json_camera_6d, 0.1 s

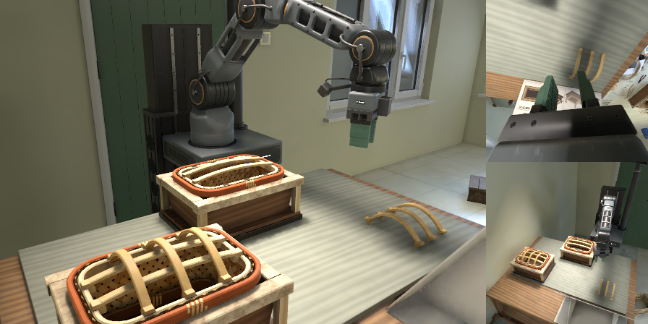R 256 -50 843, -1 94 33, 51 -28 81, 36. Base. Camera 455, 0 -95 -32
{"arm": {"position": [0.256, -0.050, 0.843], "rotation": [-0.859, -0.181, 0.479, 0.512, -0.279, 0.812], "gripper": 0.036}, "base": [0.000, 0.000, 0.000]}

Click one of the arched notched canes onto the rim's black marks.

{"arm": {"position": [0.283, -0.008, 0.850], "rotation": [-0.764, -0.212, 0.610, 0.645, -0.248, 0.723], "gripper": 0.036}, "base": [0.000, 0.000, 0.000]}
